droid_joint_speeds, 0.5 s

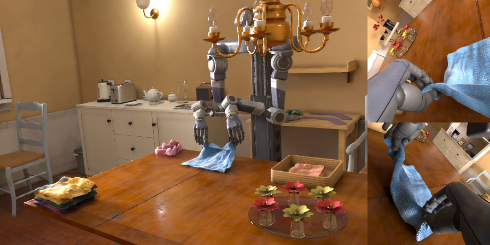R joints -59 -10 49 105 34 -53 -35, 441 -80 848, 20 16 -97, 75 61 26, 0, tips 19 49 121, 22 62 128, 2 49 124, -13 47 122, -28 49 109. L joints -54 11 19 97 -48 -93 54, 439 112 869, 2 22 -98, -85 -51 -14, 0, tips 20 -45 122, 22 -60 127, 6 -54 125, -13 -49 121, -28 -51 109. Torso joints 628. Base. Camera 2021 1115 1362, -75 -63 -19, -63 77 -7

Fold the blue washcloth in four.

[0.02, 0.18, 0.09, -0.03, -0.11, -0.18, -0.03, 1.00, 0.000, 0.000, 0.000, 0.000, 0.000, 0.000, 0.000, 0.000, 0.000, 0.000, 0.000, 0.000, 0.000, 0.000, 0.000, 0.04, -0.01, 0.02, -0.01, 0.06, 0.11, -0.05, 1.00, 0.000, 0.000, 0.000, 0.000, 0.000, 0.000, 0.000, 0.000, 0.000, 0.000, 0.000, 0.000, 0.000, 0.000, 0.000, 0.000, 0.000, 0.000, 0.000]
